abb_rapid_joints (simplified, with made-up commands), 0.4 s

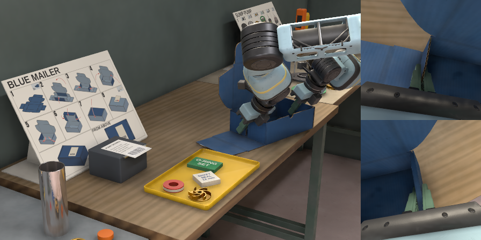R joints 53 23 -67 117 6 -104 84, 433 -105 822, 52 -17 -84, -31 -95 0, 9. L joints 104 30 -123 105 27 -49 93, 524 108 805, 57 -19 -80, -31 -95 0, 2. Torso joints 458. Base. Camera -187 1602 1436, 50 -79 -34, -85 -53 0
T_ROB_R: MoveAbsJ [53.1,23.1,-66.7,116.6,6.4,-104.5,83.7], v10, fine, tool0;
T_ROB_R: g_MoveTo 8.9;
T_ROB_L: MoveAbsJ [103.8,29.7,-123.1,105.3,27.5,-49.0,92.6], v10, fine, tool0;
T_ROB_L: g_MoveTo 2.5;
Set_torso [457.9];
Set_base [0.0,0.0,0.0];

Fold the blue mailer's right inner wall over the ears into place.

T_ROB_R: MoveAbsJ [52.4,22.6,-68.7,112.4,5.1,-102.7,83.4], v60, fine, tool0;
T_ROB_R: g_MoveTo 7.9;
T_ROB_L: MoveAbsJ [103.8,29.6,-123.1,105.0,27.6,-48.7,92.6], v10, fine, tool0;
T_ROB_L: g_MoveTo 0.0;
